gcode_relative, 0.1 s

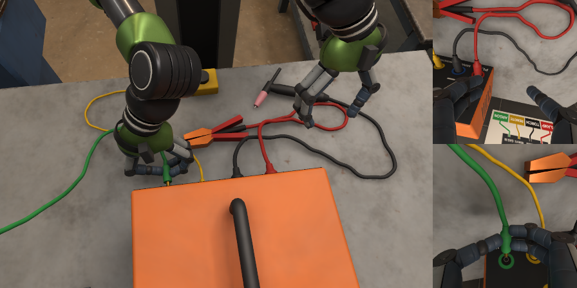R 455 -119 61, 26 18 -95, -13 98 15, 7, tips 0 -11 127, 12 13 130, -12 13 130. L 423 174 174, 42 -6 -90, -8 99 -10, 70, tips 0 44 145, 12 -43 145, -12 -43 145. Base. Camera 641 -65 617, -39 8 -92, 14 99 3

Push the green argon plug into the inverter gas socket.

T1 G91 G1 X-0.3 Y1.1 Z-0.2 A0.6 B0.8 C-1.0 S0.0
T1 M100 (index) 0.0 -0.6 -1.8
T1 M100 (middle) 0.0 -0.2 -0.9
T2 G91 G1 X0.0 Y0.0 Z0.0 A0.0 B0.0 C0.0 S70.0
